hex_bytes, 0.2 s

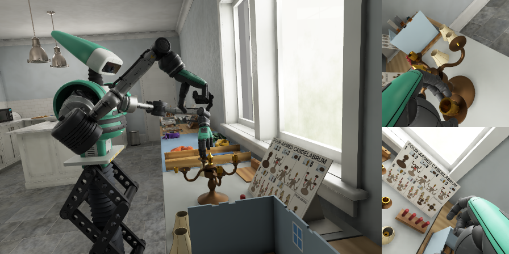R 13 74 799, -1 100 0, 98 1 21, 40, tips 15 9 117, 15 85 118, 6 43 74, -10 40 66, -22 39 59. L 36 339 1230, 0 100 1, 6 -1 100, 35, tips 15 -22 124, 24 -72 125, 7 -72 125, -10 -40 66, -21 -39 60. Base. Camera 538, -1 16 99, 100 8 0

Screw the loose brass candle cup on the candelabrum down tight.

80080080080080080093C80080080080080080080080080080080080080080080080F8067FC80D813384A2B800800800800800800800800800800800800800800800800800800
